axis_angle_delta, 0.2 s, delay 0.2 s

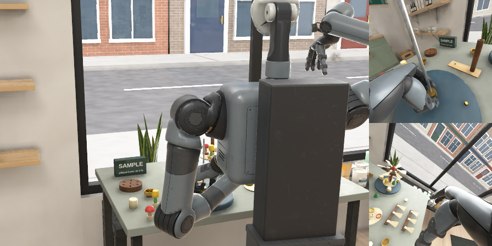R 492 -323 454, 0 0 -100, 100 0 0, 96, tips 17 -13 122, 29 106 123, 6 107 125, -18 107 121. L 430 111 46, 40 -12 -91, -28 -96 0, 23, tips 17 -22 123, 25 -61 125, 6 -62 125, -13 -41 66. Base. Camera -1096 447 670, 96 -17 -24, -17 -98 1

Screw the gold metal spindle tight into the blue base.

right position: 0.0 0.0 0.0; thumb: 0.0 0.0 0.0
left position: 0.1 0.0 0.0; rotation: 0.00 -0.01 -1.00 37.2; gripper: 0.4; thumb: 0.3 -3.4 -1.2; index: -0.1 1.7 -0.7; middle: 0.0 1.6 -0.8; ring: 0.0 0.0 -0.3
base: 0.0 0.0 0.0
